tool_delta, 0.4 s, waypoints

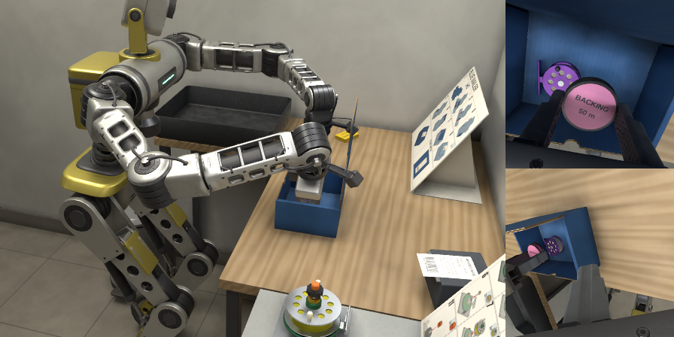R 144 579 970, 14 82 56, -20 57 -79, 0. L 174 661 1202, 1 100 1, -24 1 -97, 54. Base. Camera 775, 1 47 88, 100 -3 0

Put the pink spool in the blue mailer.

R500500500 L500538501500500500476 B500500500
